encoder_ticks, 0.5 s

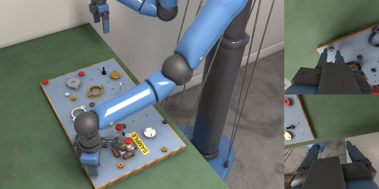R joints 43 -9 124 0 -115 -43, 288 -407 150, 0 0 -100, 0 -100 0, 94. L joints 3 31 54 0 -85 -36, 612 242 57, -1 0 -100, -54 -84 1, 28. Torso joints 832. Base. Camera 779 864 1004, -35 -63 -70, -87 49 0
2535,1945,3461,2048,738,1562,94,2081,2404,2660,2050,1077,1641,28,832,0,0,2048

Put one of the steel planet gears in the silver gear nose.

2534,1945,3461,2048,738,1562,94,2080,2410,2623,2049,1108,1643,28,832,0,0,2048
